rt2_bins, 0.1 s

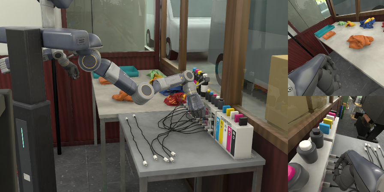R 498 -615 92, 32 -24 -92, -82 -56 -14, 0, tips 14 39 106, 19 53 108, 6 45 62, -10 44 56, -22 42 51. L 450 268 195, 11 -24 -97, -91 -42 0, 7, tips 18 -31 106, 18 -63 108, 7 -44 74, -10 -40 66, -21 -40 59. Base. Camera -1057 -1283 692, 80 54 -28, 56 -83 0

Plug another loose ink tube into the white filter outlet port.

0 129 127 128 128 128 128 254 128 128 128 128 128 128 128 128 128 128 128 128 128 128 128 128 128 128 128 128 128 237 128 128 128 128 128 128 128 128 128 128 128 128 128 128 128 128 128 128
